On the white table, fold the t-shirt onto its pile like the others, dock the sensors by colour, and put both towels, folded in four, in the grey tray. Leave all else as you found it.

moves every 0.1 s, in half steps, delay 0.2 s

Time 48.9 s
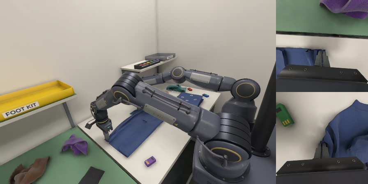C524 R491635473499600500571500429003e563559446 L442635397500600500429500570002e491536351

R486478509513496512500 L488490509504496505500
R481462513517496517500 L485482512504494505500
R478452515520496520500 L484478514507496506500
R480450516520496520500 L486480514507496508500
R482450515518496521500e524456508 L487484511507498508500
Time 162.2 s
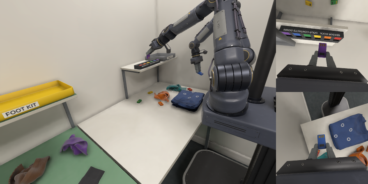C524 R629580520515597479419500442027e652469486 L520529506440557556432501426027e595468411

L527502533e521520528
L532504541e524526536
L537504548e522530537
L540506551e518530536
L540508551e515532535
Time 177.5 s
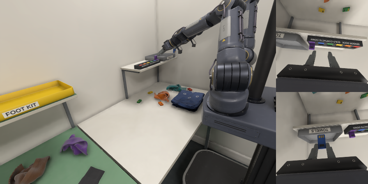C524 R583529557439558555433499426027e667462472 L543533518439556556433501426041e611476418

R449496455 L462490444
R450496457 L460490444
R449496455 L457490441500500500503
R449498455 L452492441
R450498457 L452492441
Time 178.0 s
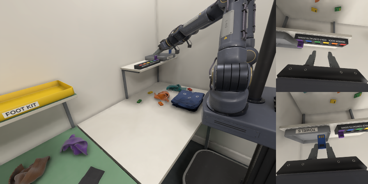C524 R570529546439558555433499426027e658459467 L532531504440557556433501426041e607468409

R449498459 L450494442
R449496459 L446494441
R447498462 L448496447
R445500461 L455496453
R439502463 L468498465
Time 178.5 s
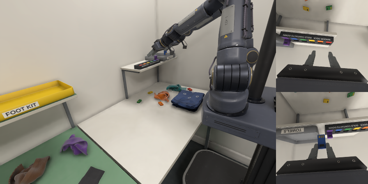C524 R557528536439558555433499426027e646458460 L520530490440557556433501426044e598463401

R435504464 L481498477
R435508473 L491498488
R441510484 L498498494
R448514502
R454518515
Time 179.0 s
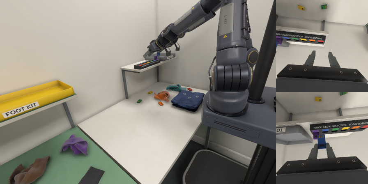C524 R541530529439558555432499426027e631460454 L514530484440557556433501426044e595461397

R462522525
R471522526
R485518516
R495514504
R501506497
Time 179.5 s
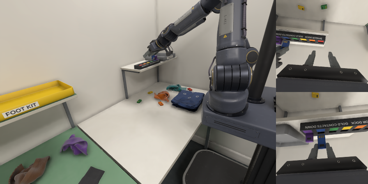C524 R531536534439558555433499426027e621465459 L514530485440557556433501426044e595461397

hold
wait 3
R504498499 L502498499
L500500500
hold
hold
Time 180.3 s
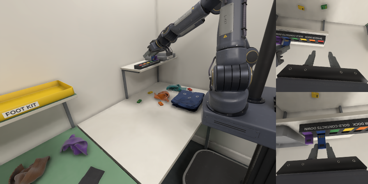C524 R531537534439558555433499426027e621465459 L515530485440557556433501426044e595461398

hold
R501500497
R499500496
R499502496
R501502497
R503506497
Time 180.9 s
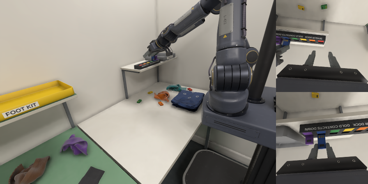C524 R531537534439558555433499426027e621466459 L514530485440557556433501426044e595461398

R502506499
R499504498
R501504497 L502498499
hold
hold
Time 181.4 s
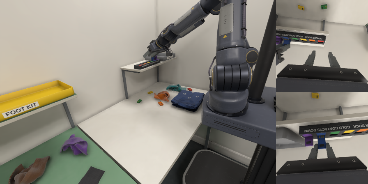C524 R531539534439558555433499426027e620466459 L514530485440557556433501426044e595461398

hold
R502502499
R502504499
R501508497
R501510497
R501512497
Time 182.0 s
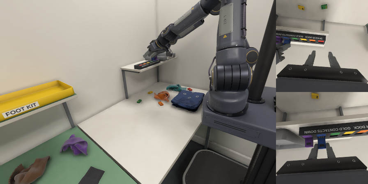C524 R531540534439558555433499426027e619466459 L514530485440557556433501426044e595461398

R501510497
R501508497
R503506497
hold
hold
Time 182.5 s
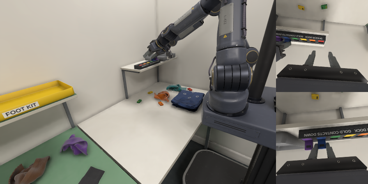C524 R531542534439557555433499426027e618467458 L514530485439557556433501426044e595461398

hold
R502504499
R501502497499500498510
R503500497499500498507
hold
R502498499
hold
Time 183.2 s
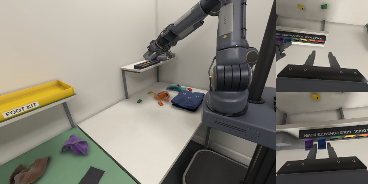C524 R531543534439557555433499426036e618467458 L514530485440557556433501426044e595461398

hold
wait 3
R504494494 L502502495501498497500
R508488488 L503508490504496494500
R518480480 L505516485508492488500
R525474476 L508524482513488484500
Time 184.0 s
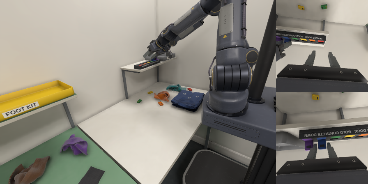C524 R532542534439558555433499426034e619466458 L514530485440557556433502426044e595461398

R534476472 L509532478516484479500
R538484471 L511536477518484478500
R544494475 L510538475517482477500
R552500480 L510540475516482475500
R560504490 L511540479516482475500
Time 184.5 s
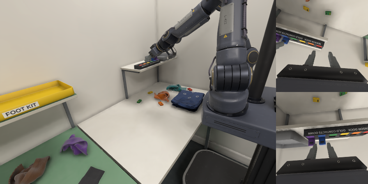C524 R541537527439557555433499426034e627462452 L516539479443560556447525419044e595461398

R563506496500500500503 L511538479517482477500
R564508500 L514538480519480476500
R560510501498502501500 L513538482517480477500
R556512502495504498500 L511540483516480475500
R553516504492508495500 L511538483516482475500
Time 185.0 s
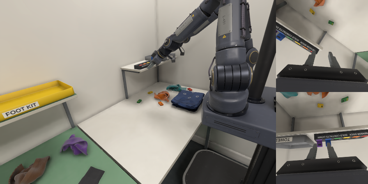C524 R555539526439557555433499426034e638458451 L519548475446563556466545417044e592462399

R551520505489510493500 L511538483516480475500
R551524505487512494500 L511538485516480475500
R553528506487512494500 L510540488514480475500
R551532506487512494500 L508538488514480475500
R550536507486510492500 L509538490514480475500
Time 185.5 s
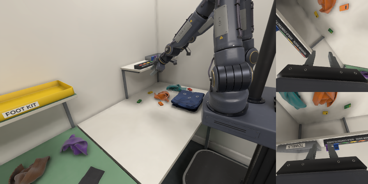C524 R568544528446565554427496432037e644457454 L521559471451566556493561421044e586462400

R550538507486510492500 L509538490514480475500
R550542507489512493500 L508540493514478475500
R545544507489512493500 L507540495512478476500
R546548509486512492500 L507540495512478476500
R547546510486510492500 L507538497514480475500
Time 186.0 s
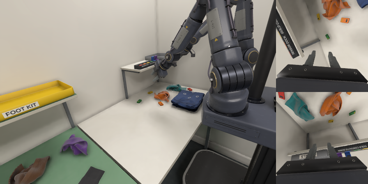C524 R581555530455573551420493440037e645458459 L523569469455570556521569431044e577464403

R544546509487510494500 L509538497514480474500
R544548509487510494500 L510540498512478474500
R540548511487512494500 L511538500512478476500e470518518
R541550512487512494500 L513540501512478476500e468520518
R538548511489510493500 L513538500512478474500
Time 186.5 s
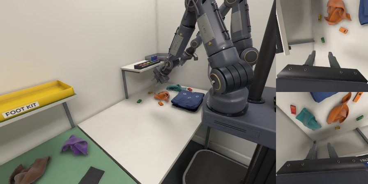C524 R592567533465582546415492449037e645461468 L525580469460573556549568446044e567468406

R536546512489510493500 L513538501510478475500
R535546513486510492500 L514540503510478475500
R535544513486512492500 L515540505510478475500
R532544512487512494500 L515538505510476475500
R530544512489510493500 L517538504511476477500
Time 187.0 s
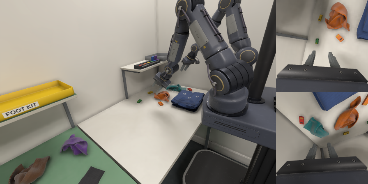C524 R601580537474588539409492458037e643465478 L529591470465576555573559465044e557474410

R533546513487510494500 L517538506511476477500
R533546513487512494500 L517540506510476475500
R530546512487512494500 L516538509510476475500
R529548510486510492500 L519540510508476476500
R528548513488510492500 L519540510508476476500
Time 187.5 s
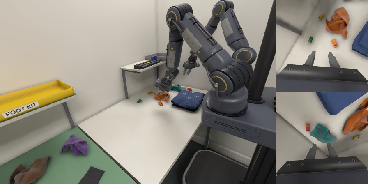C524 R609593541483594531405493469037e640472488 L533601472470578555589543488044e548482414

R528548513489512493500 L521538509508478476500
R526550512487512494500 L519538510508476476500
R526550512487510494500 L519538512508476476500e475540518
R526550512489510493500 L520540514506476476500e477542517
R526550512489512493500 L520540514506476476500e475544514
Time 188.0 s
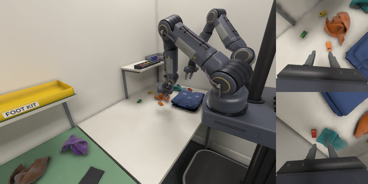C524 R616606545491597521402496479037e637481499 L537611476475580554597523511044e540493418

R521546511489510493500 L519534512505478479500e476542511
R518538508490508495500 L517528511506482481500e480536510
R513528506492506496500 L512520508503486486500e485528506
R510516503 L508514504503490490500e491520503
R504506500
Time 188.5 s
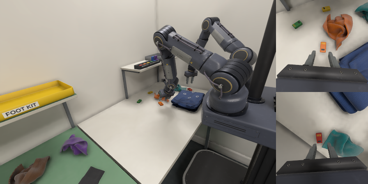C524 R622618548498599511401499488037e635491507 L542621480480582554595503530044e535502420

hold
L499498498500500500500
hold
hold
R501502497 L500502500
R504508499504500500500 L499504503497502499500
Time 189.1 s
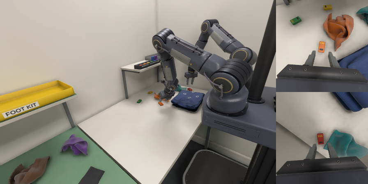C524 R623620549499599511401500489037e635492507 L543622480481582554594500533044e535503421

R504516500506500500500 L496510506495504498500
R507522502509500501500 L493516509492506496497
R505526502511500502500 L493522509490506497500
R505528502513500501500 L495522510490506497500
R503526503511500500500 L495522510491506499500
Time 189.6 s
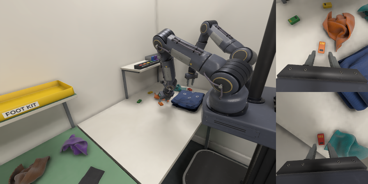C524 R624624549498599515401500489037e634495509 L541625482484585551595500531043e537504423

R503528503509498501500 L496522512493504498500
R501526504 L495524510497502499500
R501526504 L497522510
R499518503 L496518506
R499512503 L498510505
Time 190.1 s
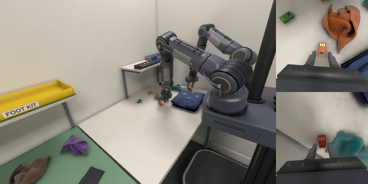C524 R624631551497597522401500488037e632501512 L540631485487588547596500527041e539509428

hold
hold
hold
hold
R501498497500500500463 L501500497500500500460
hold
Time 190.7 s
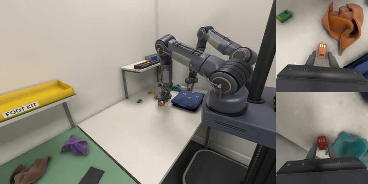C524 R624634551497597522401500488037e632502513 L540633486487587547596500527041e539510429

hold
R499498498
L499498498
hold
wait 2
R501492497 L501494497499504503500
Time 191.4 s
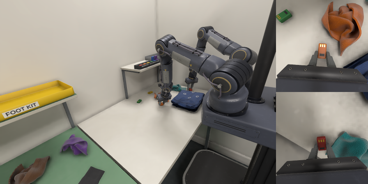C524 R624634551497597522401500488027e632502513 L540634486487587547596500527027e539510429

R500486496 L502488495500508504500
R502474493 L503478490498514507500
R501466491 L503470486497518510500
R500456489 L503460484496522512500
R502452489 L503456484497526514500
R498448490 L500454487498528518500
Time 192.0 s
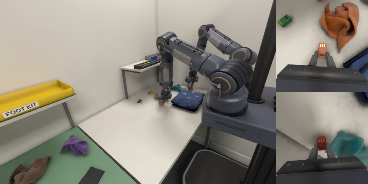C524 R624629550497597522401500488027e633497510 L540629485487588546598506516027e542504428

R497452491 L497456491497528520500
R492452490503496501500 L493454492498526522500
R490452491508492504500 L491452493498526524500
R486452492510490505500 L490452491499526526500
R485454493508492505500 L491452493497524527500
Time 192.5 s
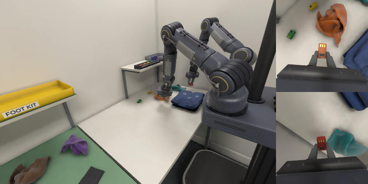C524 R623616548496597524401499486027e635486503 L540617482483586548597523492027e549493425

R480454492508490505500 L491452493496524525500
R480454492508490505500 L491454493496524525500
R477452489510490505500 L488452492497524527500
R477454489508490504500 L490452491497524527500e548468491
R472454489508490505500 L490450491495524527500e550468490
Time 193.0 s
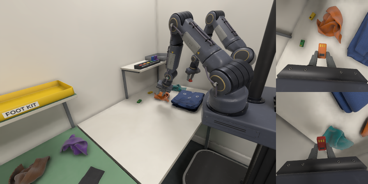C524 R619605547489595531403496477027e638478495 L537605481475583550585544470027e559483422

R472456489508490505500 L490452491493524528500e547470489
R471456490510490505500 L491452493493522526500e544474488
R471454490510490505500 L491452493493524526500e546474487
R468454488508492505500 L493452492493522528500e548478486
R470456488508492505500 L493452494493522528500e548480486
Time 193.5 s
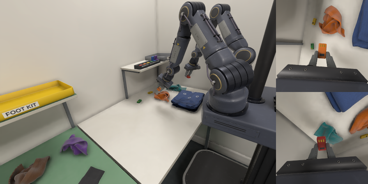C524 R612593544482591537405494468027e640471487 L535593479466578552564560451027e571475419

R468458488508490504500 L493452494493522528500e550482486
R468458488510490503500 L494452496491522527500
R466456489510490505500 L494450496491520527500
R468456488508490505500 L497452497491520527500
R470456488508490505500 L497452499490522529500
